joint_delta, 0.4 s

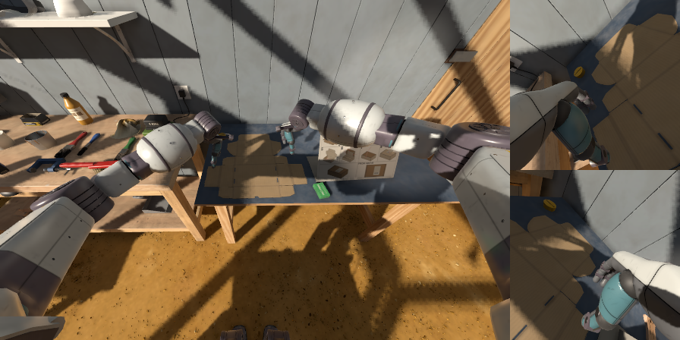R joints 90 38 -92 86 52 -61 45, 820 -177 939, -8 -16 -98, 98 18 -10, 74, tips 22 11 153, 30 105 155, 6 105 154. L joints 67 35 -61 86 38 -82 41, 775 206 888, -24 16 -96, -97 -4 24, 92, tips 22 -2 154, 30 -115 155, 6 -114 154. Torso joints 541. Base. Head 0 49. Camera 142 0 1517, 66 0 -75, 0 -100 0

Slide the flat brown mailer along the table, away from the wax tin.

R529506454481563452523501t500499500i500500500m500500500 L501500500501500500500501t500500500i500499500m500499500 B500500500 E501500
